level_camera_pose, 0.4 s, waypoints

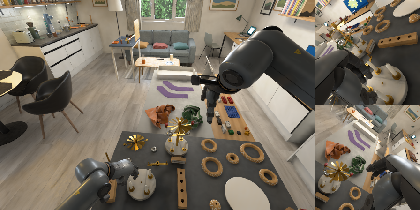R 175 308 378, 0 100 0, 17 0 98, 96, tips 17 -13 122, 29 106 123, 6 107 125, -18 107 121. L -126 652 293, 5 100 4, -77 6 -64, 28, tips 17 -25 123, 26 -69 124, 6 -70 125, -13 -40 67. Base. Camera 792, 0 62 79, 100 0 0
R544577345500600500517500598096t500500500i500500500m500500500r500500500 L468663323505600504423506436028t500500500i500500500m500500500r500500500 B500500500

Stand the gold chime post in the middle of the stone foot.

L444640342523594473415506447033t500503500i500498500m500498500
